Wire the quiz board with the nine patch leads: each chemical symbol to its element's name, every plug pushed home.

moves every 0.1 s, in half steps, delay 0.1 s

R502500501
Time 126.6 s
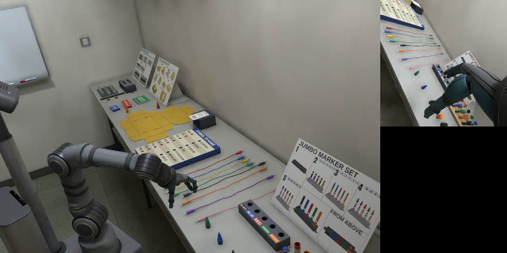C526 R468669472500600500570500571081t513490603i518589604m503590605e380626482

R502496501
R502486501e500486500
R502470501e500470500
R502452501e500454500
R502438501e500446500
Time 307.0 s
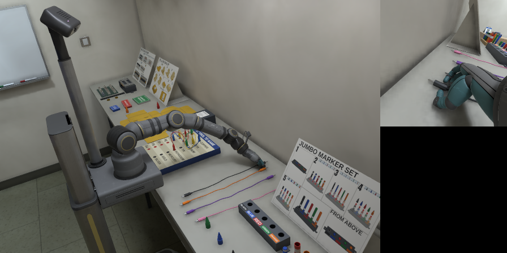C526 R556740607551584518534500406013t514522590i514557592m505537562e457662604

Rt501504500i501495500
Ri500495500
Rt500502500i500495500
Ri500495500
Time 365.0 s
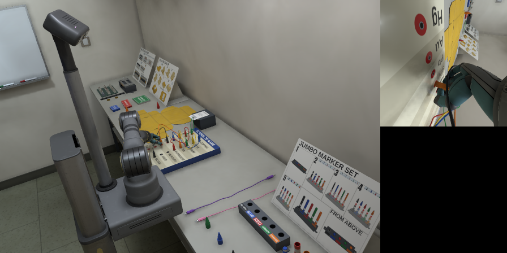C526 R427727673575564513483500599010t514523591i514556591m505536559e413645581

R460424493m500500504
R451400489i500499500m500500502
R451380489500502500500
R462358491499510504500
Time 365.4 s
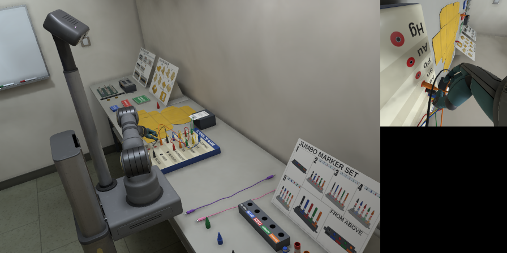C526 R421716672575564514483500598013t514521591i514558591m505536563e411638579

R476342495499518508500
R499334491499530514500
R525336482498540521500
R561368460498552525500
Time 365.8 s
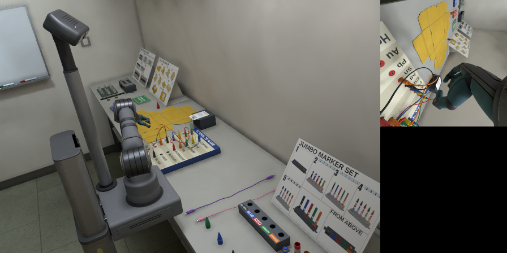C526 R416693671574567508490499600013t514521591i514557591m505536562e412627574

R596404437501558530500
R623444418504566532500
R640470408508570533500
R649488402512576535500
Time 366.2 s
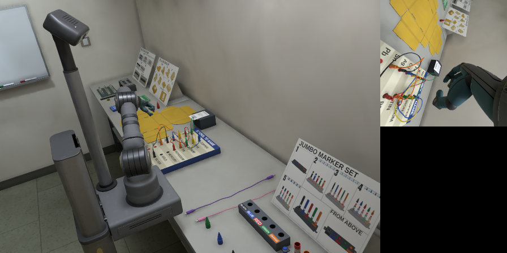C526 R428675663562577488519499598013t514521591i514557591m505536562e419617569

R652496399516580535500
R653500398521584534500
R652502395525586534500
R652508395530588532500
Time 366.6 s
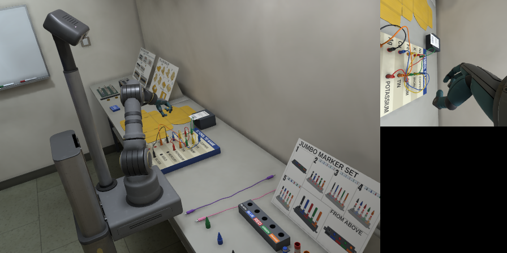C526 R450674647538589474557499582013t514521591i514557591m505536562e427609561

R650514394535590527500
R648522394539592522500
R646530393540592518500
R645536392542592513500
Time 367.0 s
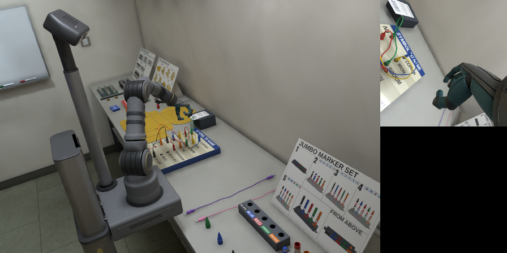C526 R472677631511597479589499545013t514521591i514557591m505536562e434603553

R640540392545590507500
R638544392545590501500
R636548393545588496500
R635554395542586491500
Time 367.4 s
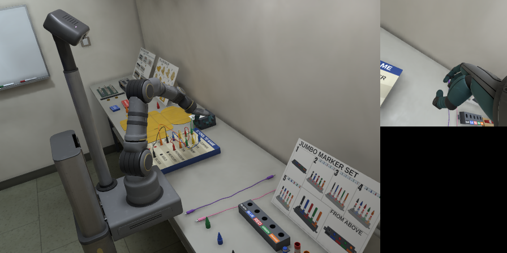C526 R494683615501600501600500497013t514521591i514557591m505536562e438601548

R632556396539584488500
R629560399537582483500
R626564400534578479500
R623572403529574477500
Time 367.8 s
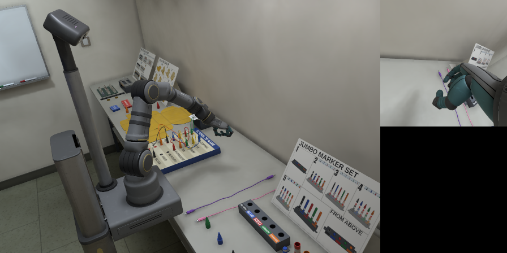C526 R515692599511597521588500452013t514521591i514557591m505536562e443603550

R619578408525570476500
R614586414520564476500
R602590422518556477500
R586594435513546479500
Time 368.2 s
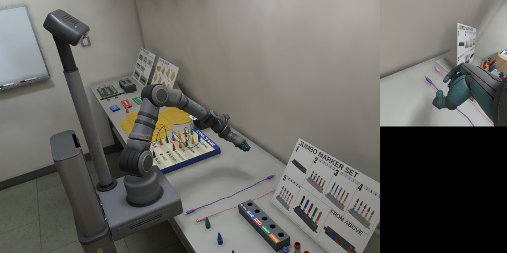C526 R535703585532591526563500422013t514521591i514557591m505536562e450612558

R570594448510538480500e550594542
R550590462506528485500e539590537
R535584473504518489500e524584536
R521572485502510494500e508574533
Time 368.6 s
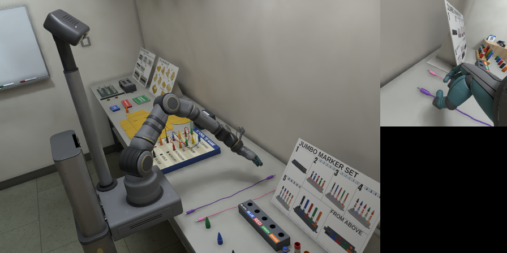C526 R548718575547585522543500410013t514521591i514557591m505536562e458627566

R513558490e500560528
R506538496
hold
hold
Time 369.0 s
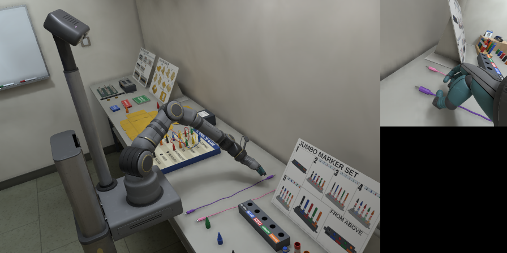C526 R550728573550584521539500408013t514521591i514557591m505536562e460637570

hold
hold
hold
R512508503
R525516508500498500500e512530503
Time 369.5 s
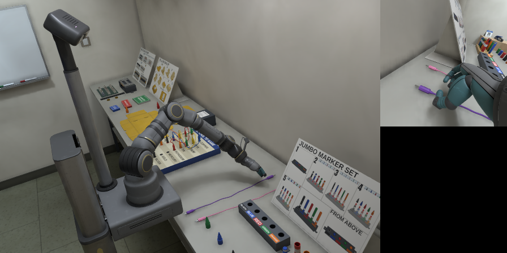C526 R551729573550584521539500408013t514521591i514557591m505536562e460638571

R538528513e522548500
R543538517500496500500
R539542516
R532544513502496501500
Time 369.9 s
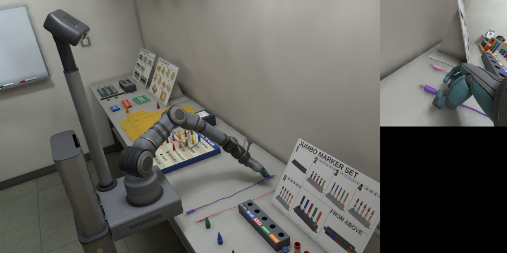C526 R555733575550584521540500408013t514521591i514557591m505536562e463644571

R520538508
R512530503
R506518500
R503510499
